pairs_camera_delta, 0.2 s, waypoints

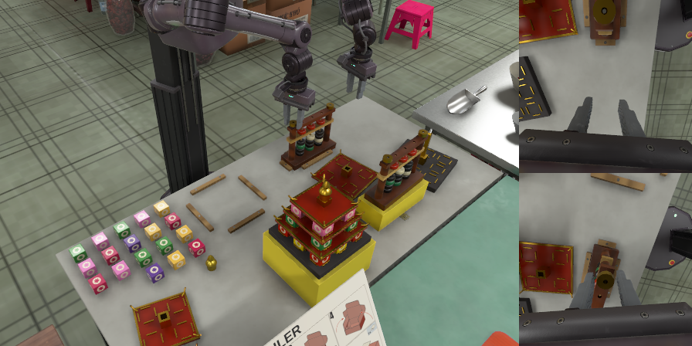R 103 -155 1390, 0 74 67, -85 -36 39, 32. L 318 -272 1519, 0 74 67, -56 -56 61, 38. Base. Camera 1812, 0 -74 -67

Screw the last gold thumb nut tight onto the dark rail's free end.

R: position x=+0 y=+0 z=+1 rotation rx=+0.0 ry=-19.6 rz=-17.8 | L: position x=+0 y=+0 z=+0 | base forward=+0 left=+0 turn_left=+0.0
